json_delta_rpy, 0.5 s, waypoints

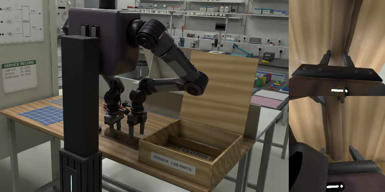R 216 -67 909, 2 0 -100, 100 1 2, 80. L 216 73 882, 17 0 -98, -98 0 -17, 41. Base. Camera -982 -932 1544, 79 55 -28, 58 -81 4

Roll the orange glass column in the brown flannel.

{"right": {"position": {"x": 8.4, "y": 0.7, "z": -1.4}, "rotation": {"roll": -0.3, "pitch": 16.9, "yaw": 0.0}}, "left": {"position": {"x": -4.2, "y": 0.3, "z": 1.0}, "rotation": {"roll": -0.1, "pitch": -17.3, "yaw": 0.0}, "grip": 0.36}, "base": {"forward": -0.1, "left": 0.2, "turn_left": 0.0}}
